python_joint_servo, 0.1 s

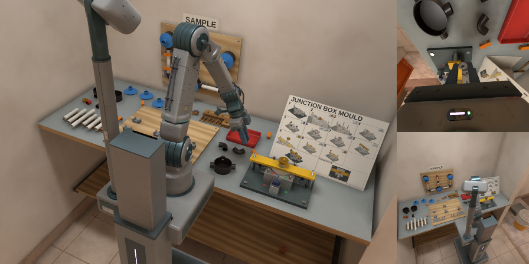R joints -8 13 -23 135 -36 30 -77, 393 -169 992, 2 -40 -92, 100 6 0, 23. Torso joints 559. Base. Camera -770 -467 1868, 74 33 -58, 43 -90 4
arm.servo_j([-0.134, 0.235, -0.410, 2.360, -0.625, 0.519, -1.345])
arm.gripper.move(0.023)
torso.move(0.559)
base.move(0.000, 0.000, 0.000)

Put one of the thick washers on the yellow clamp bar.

arm.servo_j([-0.112, 0.252, -0.477, 2.395, -0.722, 0.473, -1.288])
arm.gripper.move(0.014)
